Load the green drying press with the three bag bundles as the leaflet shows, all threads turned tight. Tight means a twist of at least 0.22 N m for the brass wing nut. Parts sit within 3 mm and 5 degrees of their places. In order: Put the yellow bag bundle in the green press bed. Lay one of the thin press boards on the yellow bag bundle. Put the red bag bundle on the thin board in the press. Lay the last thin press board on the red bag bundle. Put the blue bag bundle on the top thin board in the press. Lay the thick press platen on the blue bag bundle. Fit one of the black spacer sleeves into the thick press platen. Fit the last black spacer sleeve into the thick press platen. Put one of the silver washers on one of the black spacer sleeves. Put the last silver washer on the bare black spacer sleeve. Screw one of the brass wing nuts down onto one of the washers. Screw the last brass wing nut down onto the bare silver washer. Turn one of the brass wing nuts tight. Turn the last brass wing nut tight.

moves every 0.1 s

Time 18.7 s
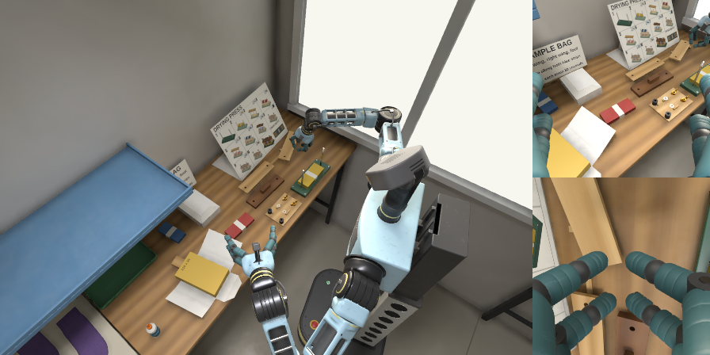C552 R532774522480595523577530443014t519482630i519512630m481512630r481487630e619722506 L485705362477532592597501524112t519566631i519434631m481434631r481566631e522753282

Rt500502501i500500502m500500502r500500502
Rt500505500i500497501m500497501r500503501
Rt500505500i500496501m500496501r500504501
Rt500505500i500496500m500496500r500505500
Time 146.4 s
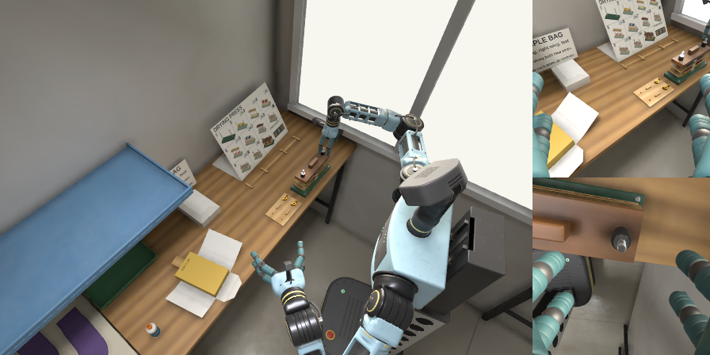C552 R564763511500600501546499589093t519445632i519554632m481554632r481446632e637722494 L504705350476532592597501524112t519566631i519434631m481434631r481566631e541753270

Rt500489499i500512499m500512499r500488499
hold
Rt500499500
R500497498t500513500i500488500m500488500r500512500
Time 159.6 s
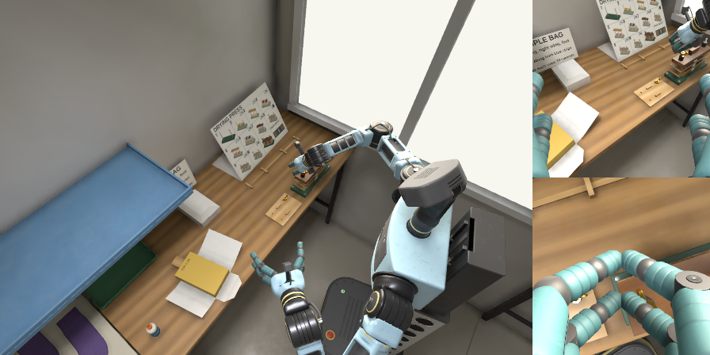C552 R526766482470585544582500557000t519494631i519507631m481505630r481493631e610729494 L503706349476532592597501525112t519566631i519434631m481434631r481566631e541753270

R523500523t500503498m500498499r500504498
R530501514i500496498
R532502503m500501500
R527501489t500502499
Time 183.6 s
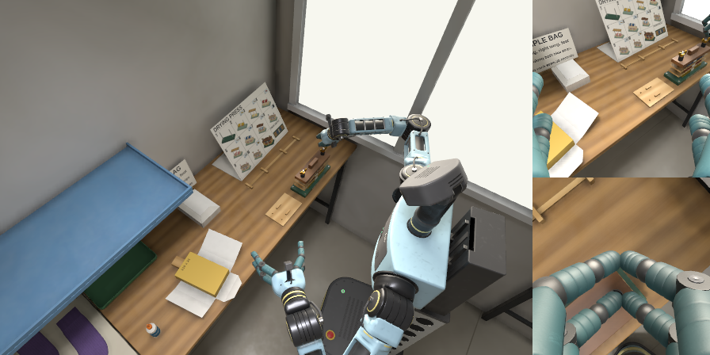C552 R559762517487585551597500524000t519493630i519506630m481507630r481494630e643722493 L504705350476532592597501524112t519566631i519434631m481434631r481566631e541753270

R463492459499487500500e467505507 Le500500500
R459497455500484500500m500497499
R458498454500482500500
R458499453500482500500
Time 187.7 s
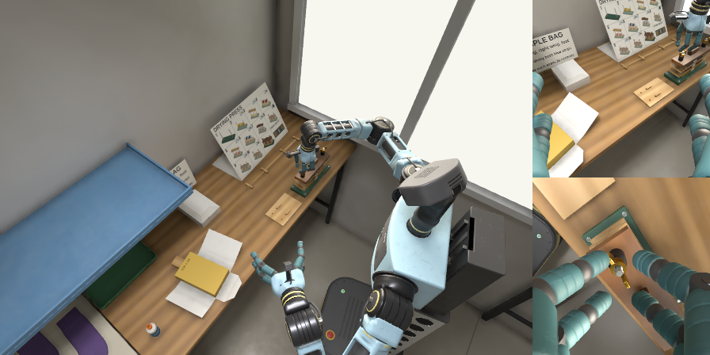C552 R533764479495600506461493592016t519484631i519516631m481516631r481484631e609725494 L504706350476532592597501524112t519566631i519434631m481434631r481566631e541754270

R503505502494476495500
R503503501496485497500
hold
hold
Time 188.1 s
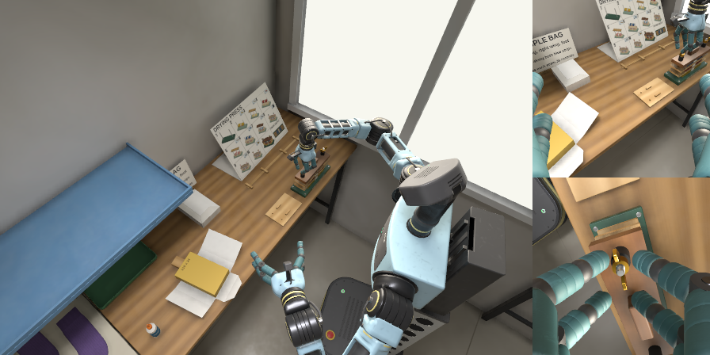C552 R534765480499600500442500581016t519484631i519516631m481516631r481484631e608725493 L504705350476532592597501524112t519566631i519434631m481434631r481566631e541754270

hold
hold
R501501500500503500500
R501503500500504500500
R501504500501500500500
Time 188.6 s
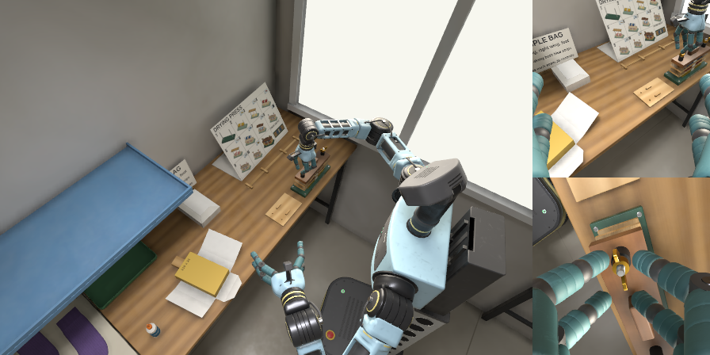C552 R534765480500600499443500582016t519484631i519516631m481516631r481484631e608726493 L504706350476532592597501524112t519566631i519434631m481434631r481566631e541754270

R501504500501494500500
R501504500500488500500
R501504499500484500500
R501505500500483500500
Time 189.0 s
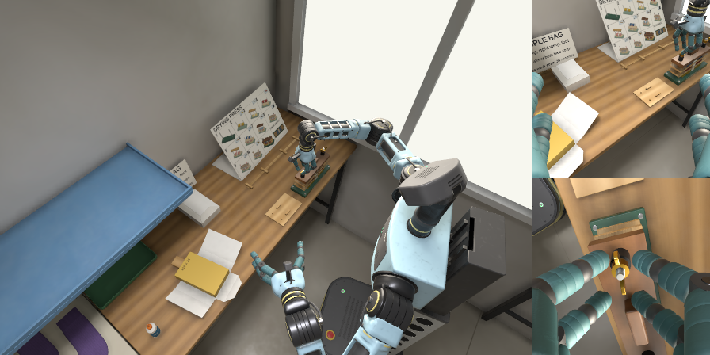C552 R534767480500600500435500576016t519484631i519516631m481516631r481484631e608726493 L504705350476532592597501524112t519566631i519434631m481434631r481566631e541754270

R501505500500484500500t500505500i500495500m500494500r500505500
R501506500500489500500
R501507499t500506500i500495500m500494500r500505500
Rt500506500i500495500m500494500r500505500
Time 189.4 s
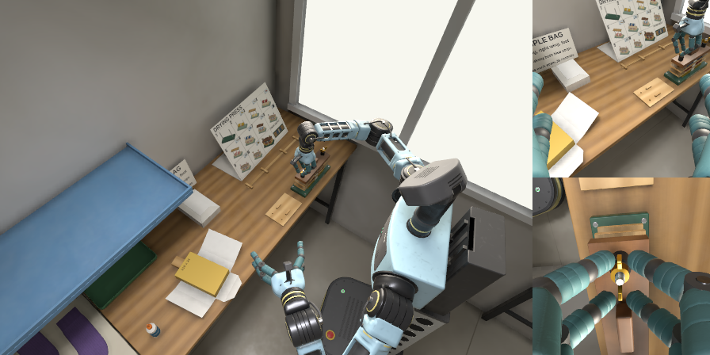C552 R534769480500600500424500565007t519488631i519512631m481511631r481488631e608727493 L504706350476532592597501524112t519566631i519434631m481434631r481566631e541754270

Rt500505500i500495500m500494500r500505500
Rt500506500i500495500m500494500r500505500
R501500500500503500500t500500499i500495500m500499500r500503500
R501500501500519500500t500509495i500487494m500486493r500512494
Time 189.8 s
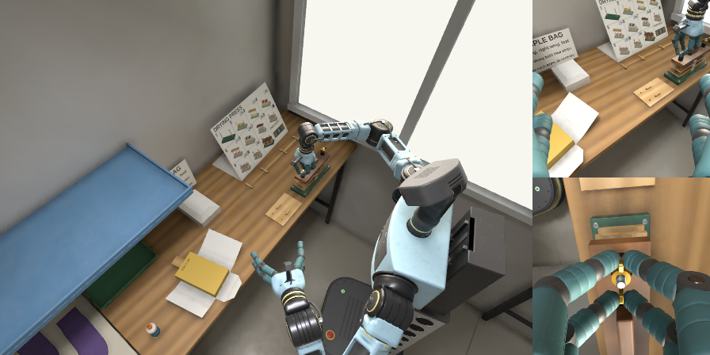C552 R534770480500600500425500566001t519492632i519508632m481508632r481491632e608727493 L504705350476532592597501524112t519566631i519434631m481434631r481566631e541754270

R501501501500537500500t500517490i500476485m500474483r500524485e499498500
R501500500501551500500t500524486i500469478m500466475r500531478
R501500500501557500500i500471479m500467476
R501499500500558500500
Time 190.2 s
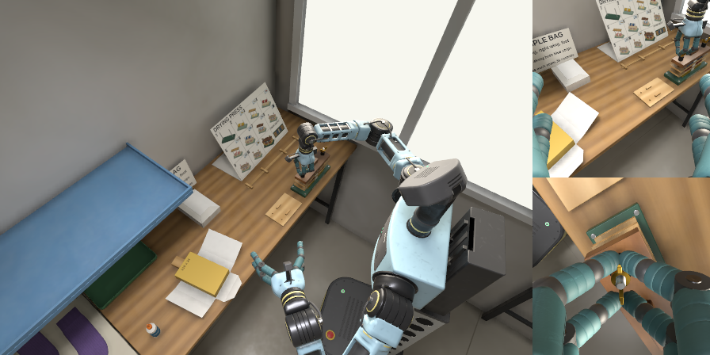C552 R534770480500600501466500594000t519492631i519505630m481507631r481494630e608727493 L503706350476532592597501524112t519566631i519434631m481434631r481566631e541754270

R501499500500558500500
R501499500500559500500
R501499500501557500500
R501499499501548500500
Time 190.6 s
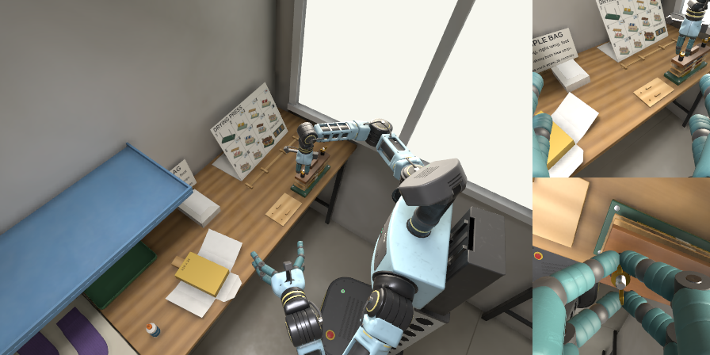C552 R534770480501600500533500594000t519492631i519505630m481507631r481494630e608727493 L504705350476532592597501524112t519566631i519434631m481434631r481566631e541754270

R501499499501538500500
R501499499500531501500
R501499499500528501500
R501499499500527500500
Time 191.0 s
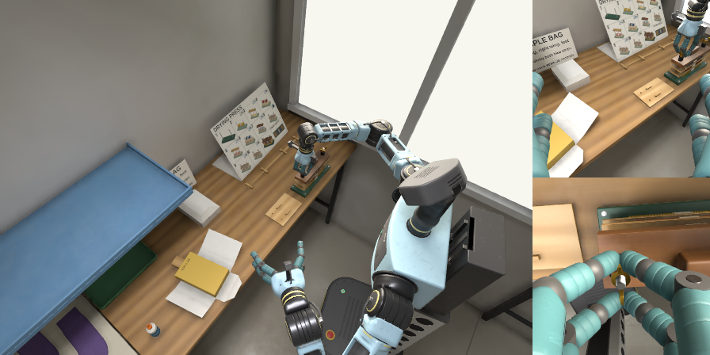C552 R534770480500600500568500573000t519492631i519505630m481507631r481494630e609727493 L504705350476532592597501524112t519566631i519434631m481434631r481566631e541754270

R501499499500527500500
R501499499500527500500e499497500
R501499499500527500500
R501499499500527500500
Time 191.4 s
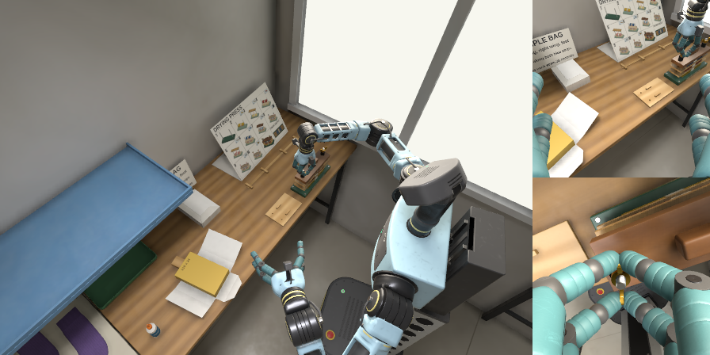C552 R534770480500600500587500549000t519492631i519505630m481508631r481495630e608727493 L504705350476532592597501524112t519566631i519434631m481434631r481566631e541754270

R501499499500526500500t500523487i500473481r500527482
R501499499500500500500i500474482m500464475r500524483
Ri500476483r500521485
hold
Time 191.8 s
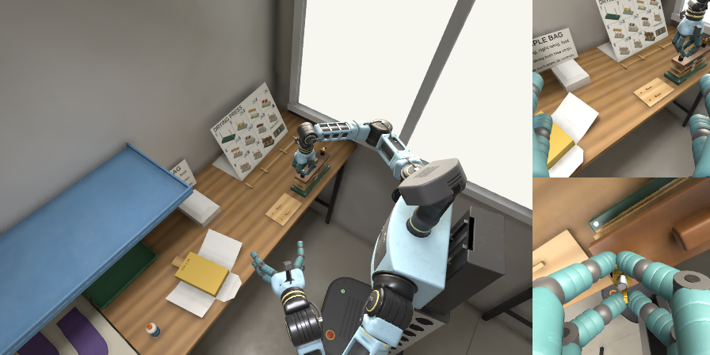C552 R534770480500600500591500541000t518491631i519504630m481510632r481497629e608727493 L504705350476532592597501524112t519566631i519434631m481434631r481566631e541754270

hold
Rr500524484
Rt501523487i500476483m500465476r500523485
Rt500512495i500488493m500482491r500512494
Rt500499500i500501500m500501500r500499500
Rt500497500i500502500m500502500r500497500
Rt500496500i500504500m500504500r500496500
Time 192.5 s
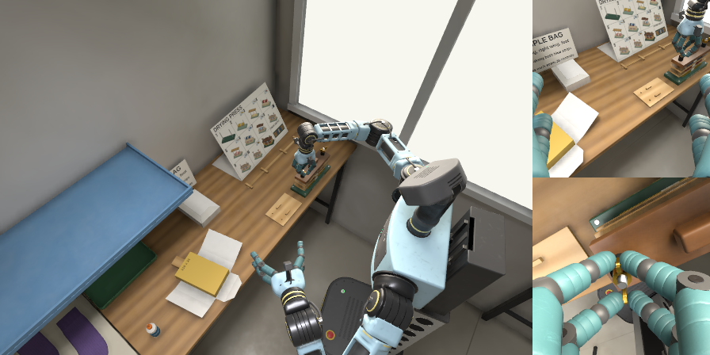C552 R534770480500600500590500543002t518488631i519507630m481513632r481494630e608727493 L504705350476532592597501524112t519566631i519434631m481434631r481566631e541754270

Rt500494500i500508500m500505499r500492500
R501500500i500508501r500492501
Rt500498500m500502499r500493501
hold
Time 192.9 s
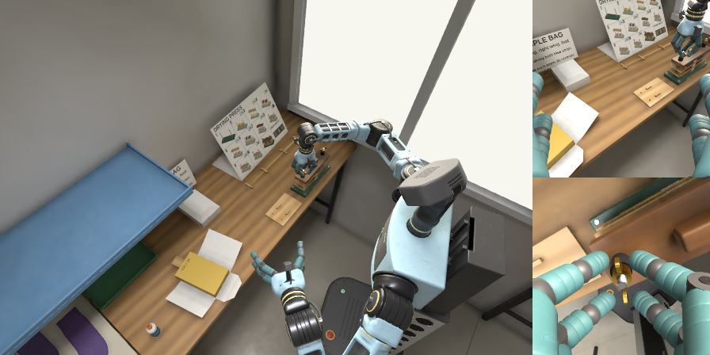C552 R534770480500600500591500542014t518484631i519514631m481516631r481487630e608727493 L504706350476532592597501524112t519566631i519434631m481434631r481566631e541754270

R501495500i500502500m500499500
R501489500i500502500r500498501
R504479503501494502500
R508470507503485504500
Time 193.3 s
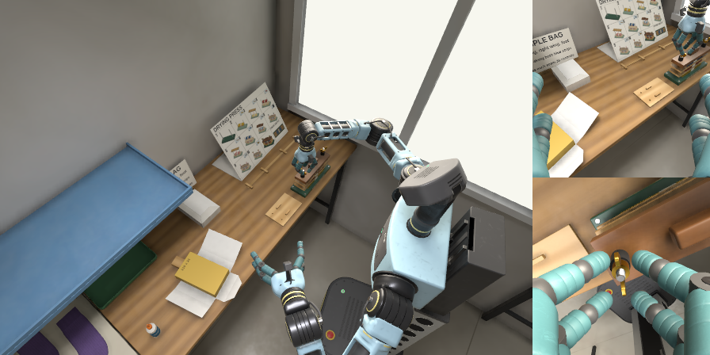C552 R534766480499600501589500545015t518484631i519516631m481516631r481485631e608726493 L503706350476532592597501524112t519566631i519434631m481434631r481566631e541754270

R513469514504476505500r500499500
R519475521506470506500
R522485526507466504500
R523493528507464503500
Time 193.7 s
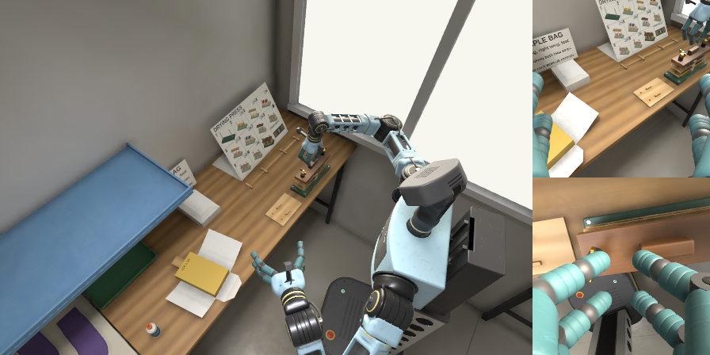C552 R540758487492599506568501573016t518484631i519516631m481516631r481484631e617723495 L504705350477532592597501524112t519566631i519434631m481434631r481566631e541754270

R522498527506463500500
R521501527505463498500
R521503527504463496500
R521504527503463495500
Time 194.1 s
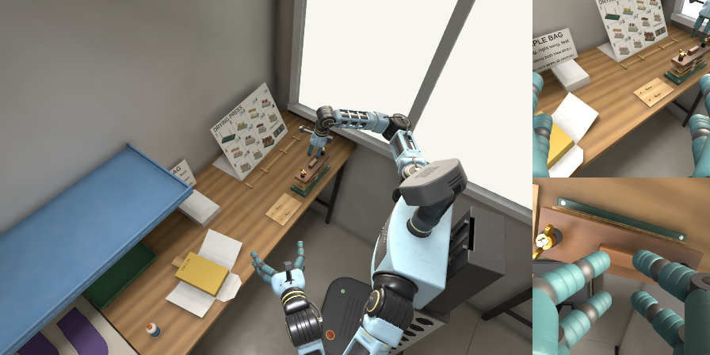C552 R547759497491599508530495595016t518484631i519516631m481516631r481484631e626723496 L504705350477532592597501524112t519566631i519434631m481434631r481566631e541754270

R522505527501463494500
R523505528499463493500
R524506530497464493500
R525508533496466493500
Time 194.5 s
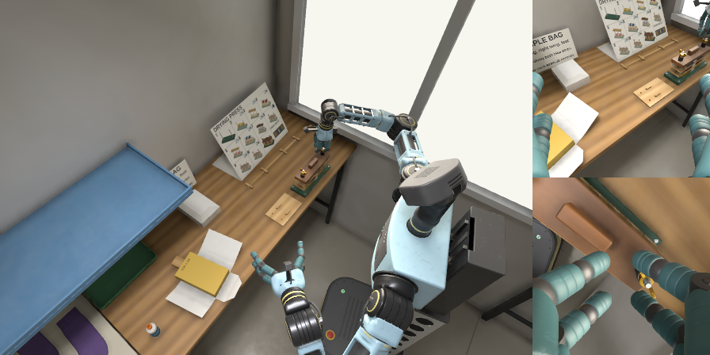C552 R555761507496600503487496599016t518484631i519516631m481516631r481484631e631722495 L504705350476532592597501524112t519566631i519434631m481434631r481566631e541754270

R522511528496474495500
R516513520497484497500
R509511510
hold
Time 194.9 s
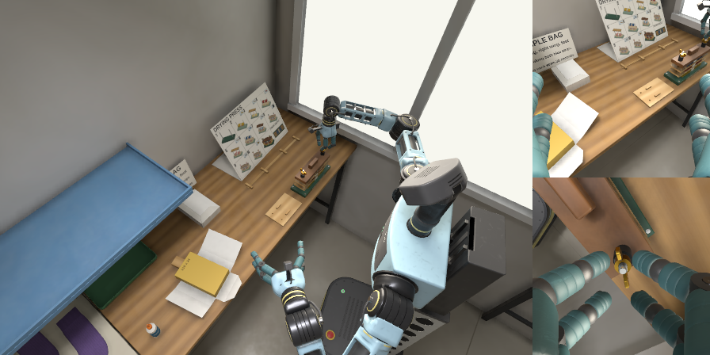C552 R560765513499600499469501595016t518484631i519516631m481516631r481484631e633723495 L504705350476532592597501524112t519566631i519434631m481434631r481566631e541754270

hold
hold
R501500499501501500500
R501502500501503500500
R500503500500504500500
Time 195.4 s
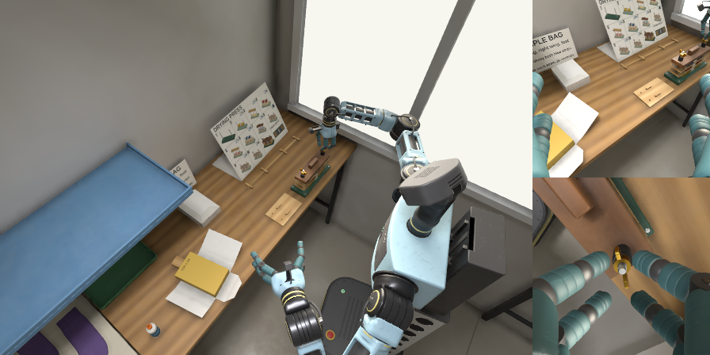C552 R560765514500600500470500595016t518484631i519516631m481516631r481484631e634723495 L504705350476532592597501524112t519566631i519434631m481434631r481566631e541754270

R500504499500500500500
R500503499500494500500
R500504499500488500500
R500504499500484500500
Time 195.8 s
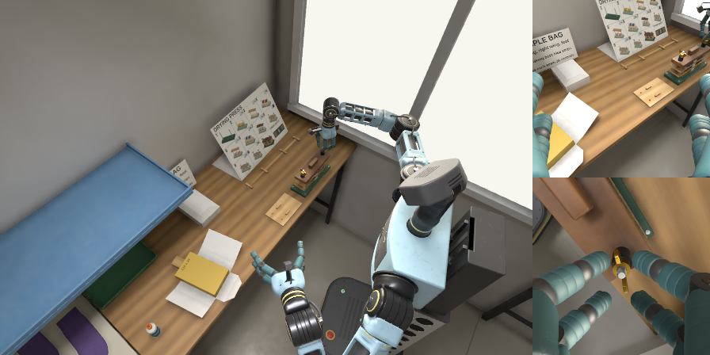C552 R560767514500600500465500594016t518484631i519516631m481516631r481484631e634723495 L504705350476532592597501524112t519566631i519434631m481434631r481566631e541754270

R500504499501483499500
R500505499501485499500t501505500i500495500m500495500r500505500
R500506499500490500500
R500507500500495500500t500505500m500495500r500505500
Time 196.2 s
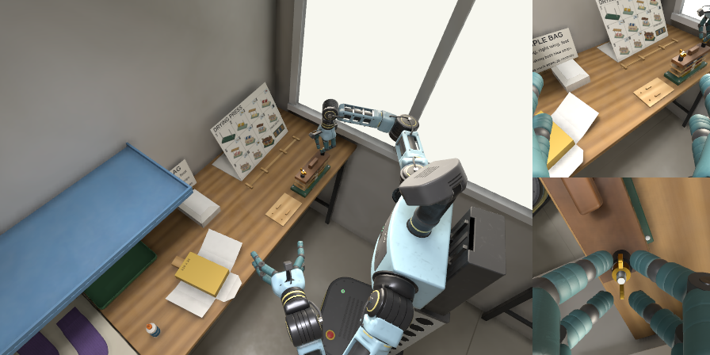C552 R560769513501600500449500586010t519487631i519513631m481513631r481487631e633723495 L504705350476532592597501524112t519566631i519434631m481434631r481566631e541754270

Rt500506500i500495500m500495500r500505500
Rt500505500i500495500m500495500r500505500
R501500499i500495500m500495500r500505500
R501500499500503500500t500500499i500495500m500495500r500501500
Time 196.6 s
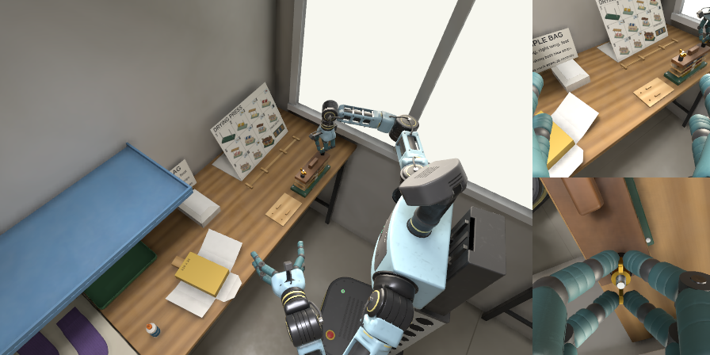C552 R560770513501600500448500585001t519492632i519509631m481509632r481491631e633724495 L504705350476532592597501524112t519566631i519434631m481434631r481566631e541754270

R501500500500519500500t500506497i500494497m500493497r500507497
R501500500500537500500t500514493i500481490m500480489r500519490
R501500499500550500500t500523488i500472481m500469479r500529481
R501500499501556501500t500524486i500471480m500467476r500530479
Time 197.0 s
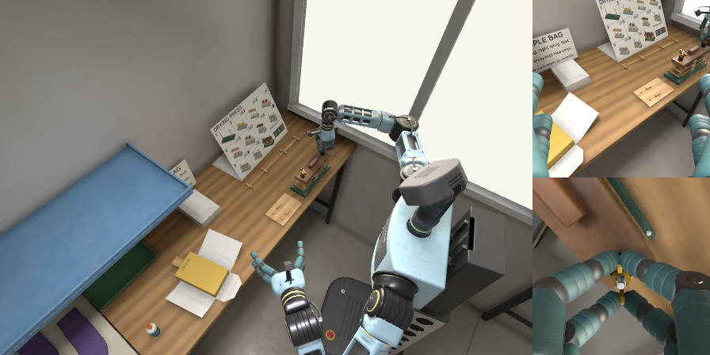C552 R560770514501600500479500598000t519492631i519506630m481508631r481494630e633724495 L504706350476532592597501524112t519566631i519434631m481434631r481566631e541754270

R501499499501557501500
R501499499501558500500i500471480r500529480e500498501
R501499499500558500500
R500499499500556500500
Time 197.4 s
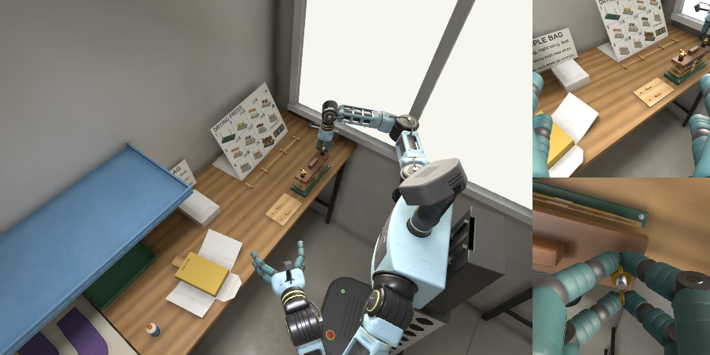C552 R560770514501600500545499589000t519493631i519506630m481507631r481494630e633724495 L504705350476533592597501524112t519566631i519434631m481434631r481566631e541753270

R501499499500548501500
R500499499501538500500
R500499499501531500500
R500499499500528500500
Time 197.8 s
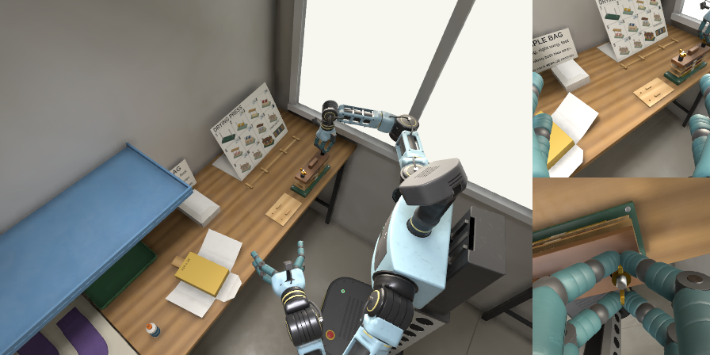C552 R560770514501600501582499557000t519493631i519506630m481507631r481494630e633724495 L504705350476533592597501524112t519566631i519434631m481434631r481566631e541754270

R500499499500527500500
R501499499500527500500
R500499499501527500500
R500499499501527500500
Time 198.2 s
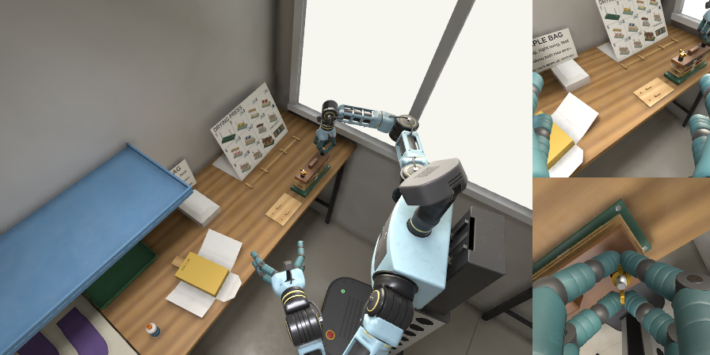C552 R560770514501600500596499529000t519493631i519506630m481508631r481494630e633724495 L504705350476533592597501524112t519566631i519434631m481434631r481566631e541753270

R500499499500527501500
R500499499500527501500
R500499499500527500500
R500499499501527500500
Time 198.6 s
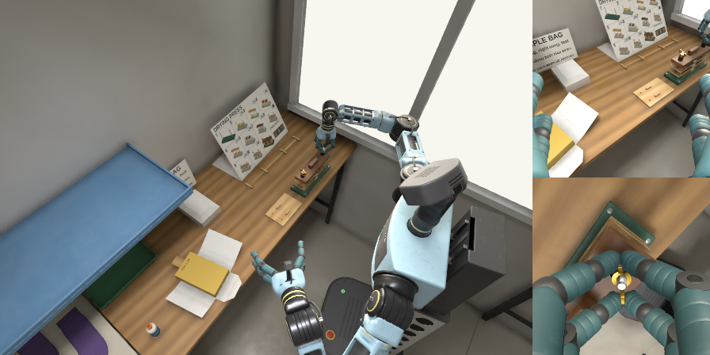C552 R560770514500600500600500498000t519493631i519506630m481508631r481495630e633724495 L504705350476533592597501524112t519566631i519434631m481434631r481566631e541753270

R500499499501527500500r500528482
R500499499501527500500
R500499499500527500500
R500499499500526500500
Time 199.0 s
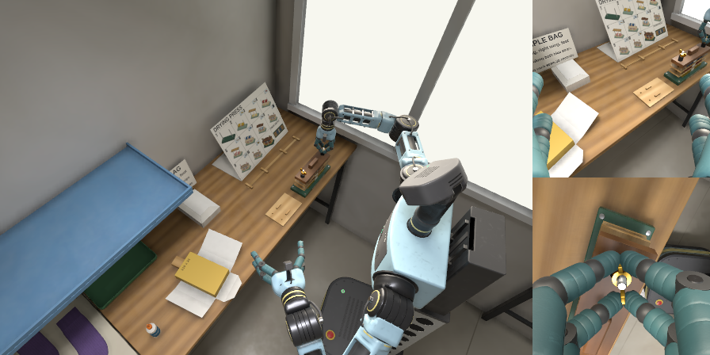C552 R560770514501600500594499467000t518493631i519506630m481508631r481495630e633724495 L504705350476533592597501524112t519566631i519434631m481434631r481566631e541753270

R500499499500521500500
R500499498501516500500m500466476r500527482
R500499498501512500500
R500499498501510500500
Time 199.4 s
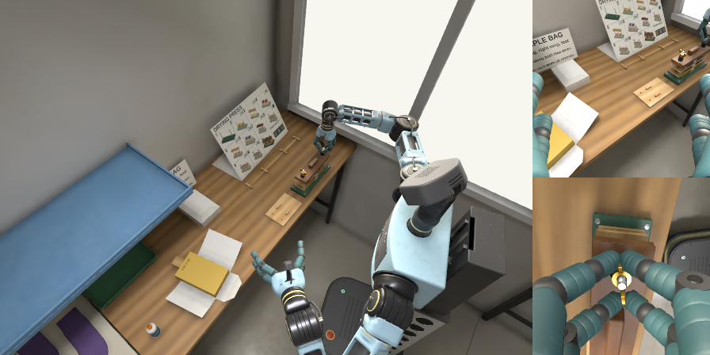C552 R560770514501600500585500448000t518493631i519506630m481508631r481495630e633724495 L504705350476533592597501524112t519566631i519434631m481434631r481566631e541753270

R500499499500509500500
R500499499500509500500
R500499499500509500500
R500499498501509501500
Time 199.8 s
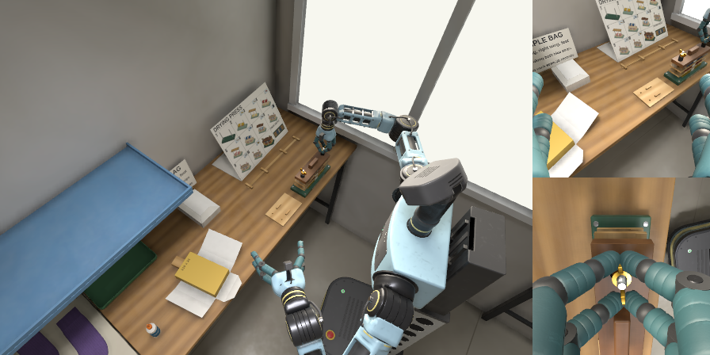C552 R560770514501600500580499440000t518493631i519506630m481508631r481495630e633724495 L504705350476533592597501524112t519566631i519434631m481434631r481566631e541753270

R500499498501510501500
R500499499501510500500
R500499499500510500500t500522488m500466475
R500499499500510500500
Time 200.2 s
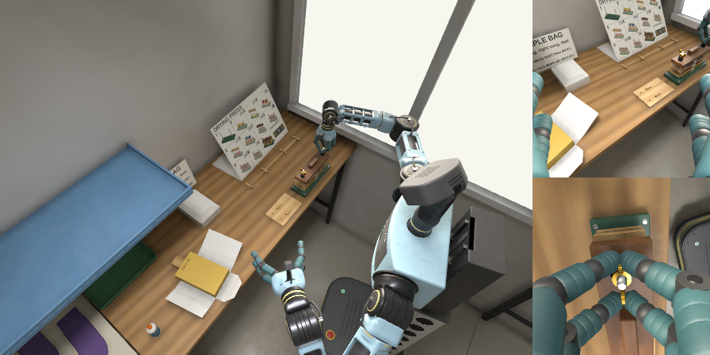C552 R560770514500600500573500431000t518493631i519506630m481508631r481495630e633724495 L504705350476533592597501524112t519566631i519434631m481434631r481566631e541754270

R500499499500515500500
R500499499501520500500e499498501
R500499499501525500500
R500499499501527500500
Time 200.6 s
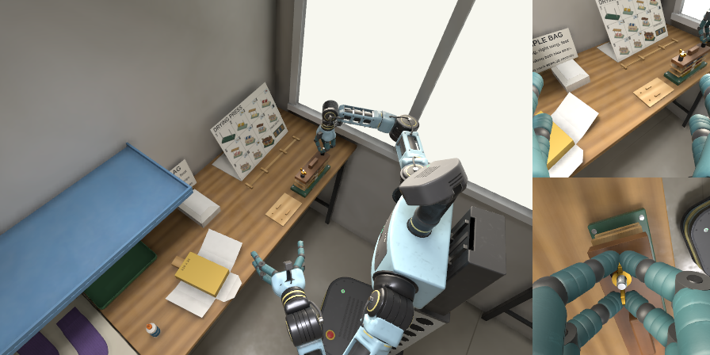C552 R560770514500600500557500418000t518492631i519505630m481509631r481495630e633724495 L504705350476532592597501524112t519566631i519434631m481434631r481566631e541753270

R500499499500528500500t500523487m500465474r500526483
R500499498500526500500i500474482r500523485
R500499499500496500500i500477483r500520486
Rt502527485i500479485r500518488
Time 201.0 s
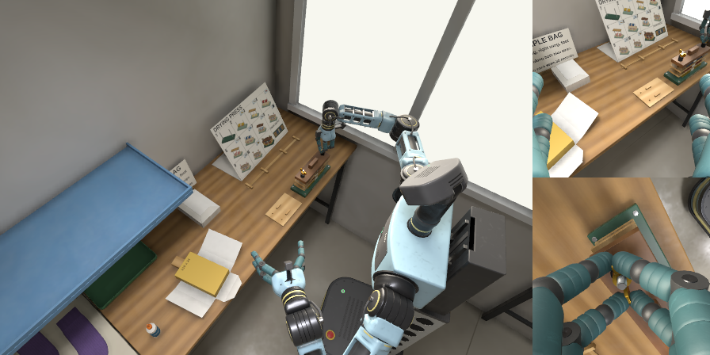C552 R560770514500600500538500408000t517488632i519501629m481513632r481499629e633724495 L504705350476533592597501524112t519566631i519434631m481434631r481566631e541753270

hold
Rr500521486
hold
Rt501519491i500483489m500471483r500515491
Rt500506498i500495498m500491497r500505498
Rt500499500i500501500m500501500r500499500
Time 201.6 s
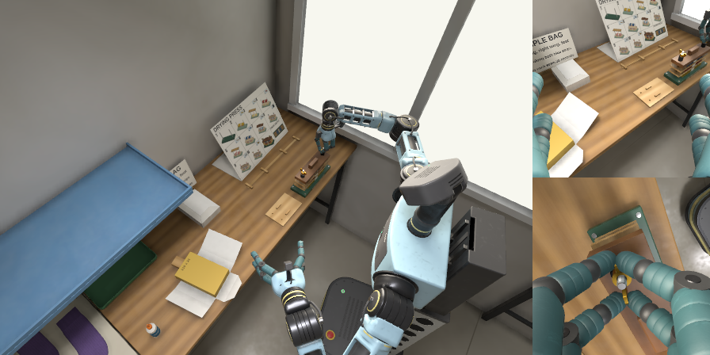C552 R560770514500600501548500412000t518489632i519504630m481512632r481497630e633724495 L504705350476532592597501524112t519566631i519434631m481434631r481566631e541753270

Rt500497500i500503500m500503500r500497500
Rt500495499i500506500m500505499r500493500
Rt500495499i500510501m500505499r500489501
Ri500509501m500504499r500491501
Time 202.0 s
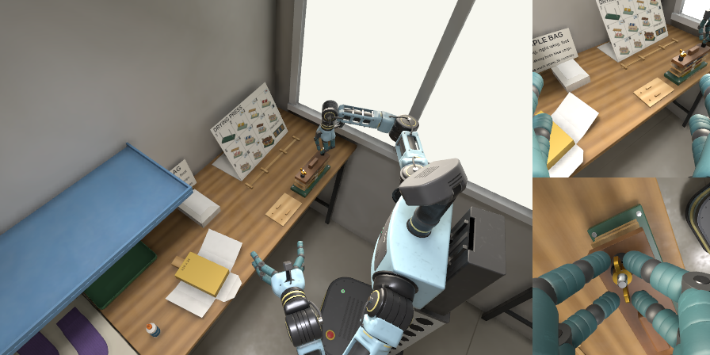C552 R559770514500600500548500412011t518484631i519511630m481517631r481489630e633724495 L503706350476532592597501524112t519566631i519434631m481434631r481566631e541753270

Rt501499500m500500499
R502498499t501495500i500509501m500504500r500491501
R502493498
R503486496501499501500t500494500i500508500m500506500r500492500
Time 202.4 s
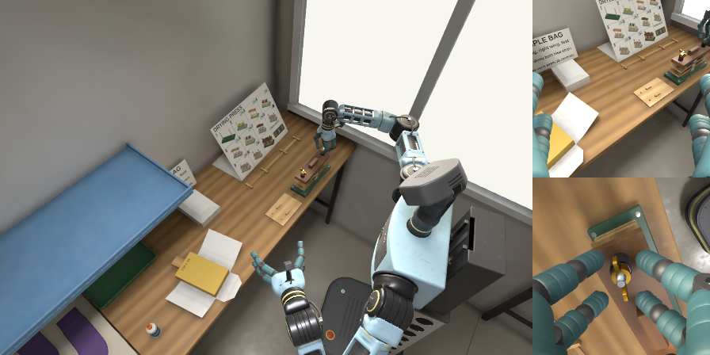C552 R560769513500600501548500412024t519479631i519520631m481520631r481480631e634724495 L504705350476532592597501524112t519566631i519434631m481434631r481566631e541754270

R508477490504495503500t500490500i500512500m500511500r500488500
R513470484507492505500t500491500
R516467479509488506500
R517467478511486507500
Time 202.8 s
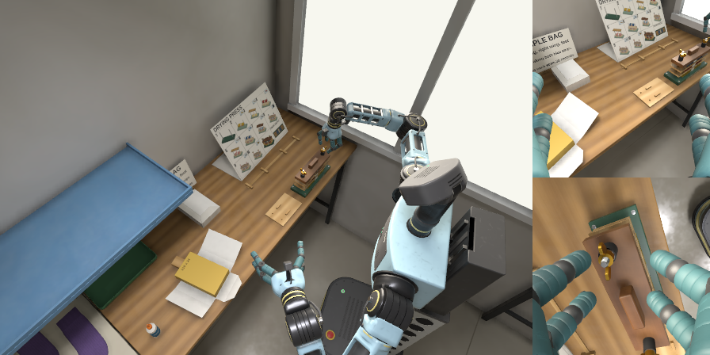C552 R564759509494599509556511418044t519470631i519530631m481530631r481470631e640721494 L504705350477532592597501524112t519566631i519434631m481434631r481566631e541754270

R516469478512485507500
R516470479513485506500
R517470478513486506500
R517470479512487505500
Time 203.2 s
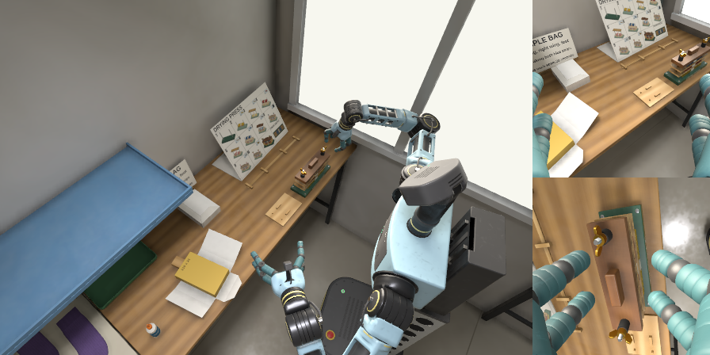C552 R569749502484596523567527431045t519470631i519530631m481530631r481470631e650718491 L504706350477532592597501524112t519566631i519434631m481434631r481566631e541753270

R514475482509490504500
R510481487506494502500
R506490492
hold
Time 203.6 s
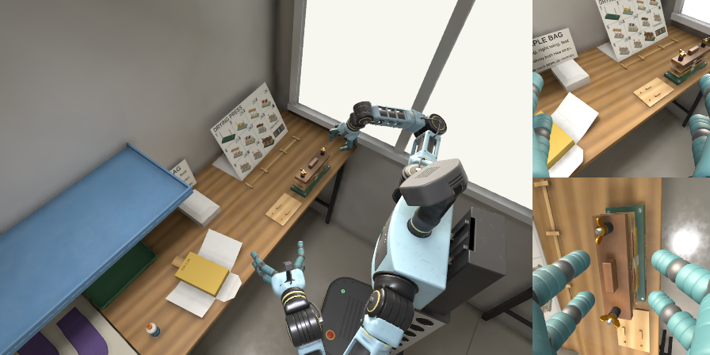C552 R572743498480594528571534438045t519470631i519530631m481530631r481470631e655717489 L504706350476532592597501524112t519566631i519434631m481434631r481566631e541753270

R502499499500499500500
hold
hold
R501499499
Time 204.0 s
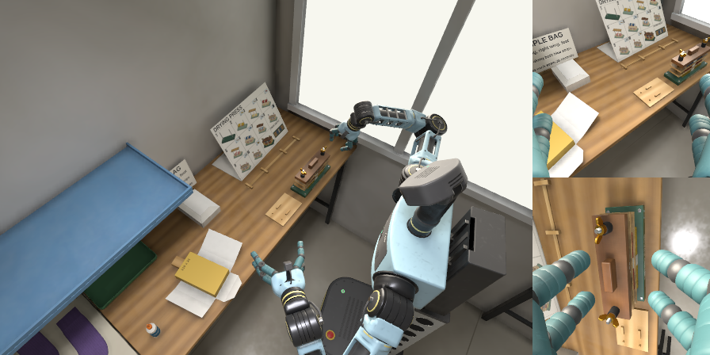C552 R572743498479594528571534439045t519470631i519530631m481530631r481470631e655717488 L504705350476532592597501524112t519566631i519434631m481434631r481566631e541753270

hold
hold
hold
hold
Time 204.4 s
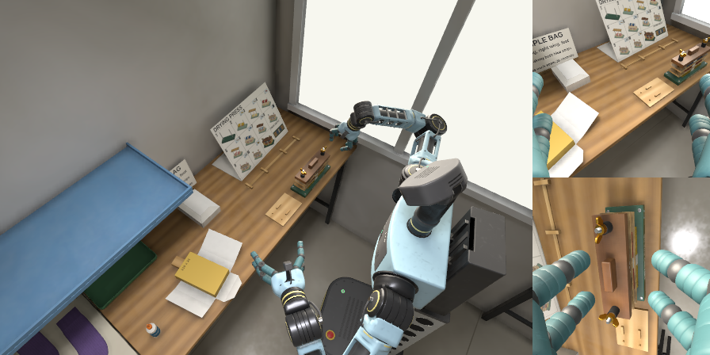C552 R572743497479594528571534439045t519470631i519530631m481530631r481470631e655717488 L504705350476532592597501524112t519566631i519434631m481434631r481566631e541753270

hold
hold
hold
hold
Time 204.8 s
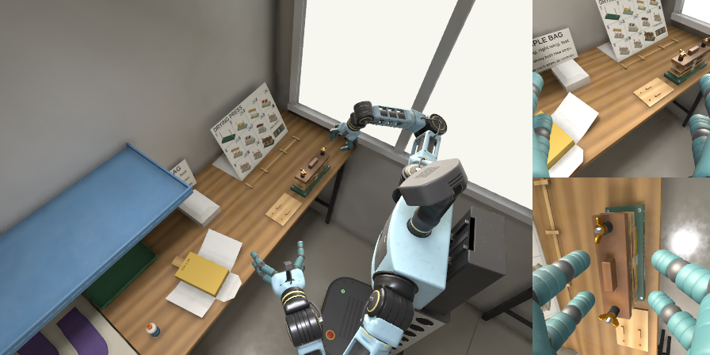C552 R572743497479594528571534439045t519470631i519530631m481530631r481470631e655717488 L504705350476532592597501524112t519566631i519434631m481434631r481566631e541753270

done
